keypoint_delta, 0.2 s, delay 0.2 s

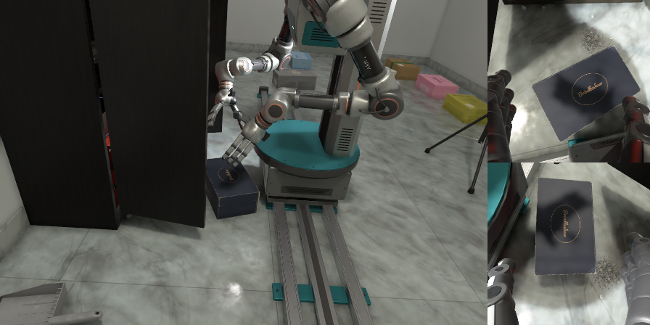R -28 599 1289, 7 83 -56, -91 -17 -37, 126, tips 0 -75 145, 23 74 147, 0 74 147, -23 74 147. L 16 595 1085, -53 82 20, 23 -10 97, 126, tips 0 76 145, 23 -74 147, 0 -74 147, -23 -74 147. Base. Camera 879, 4 51 86, 100 -7 0

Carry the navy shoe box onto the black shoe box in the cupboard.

R500538500t500500500i500500500m500500500r500500500 L500537500 B500500500
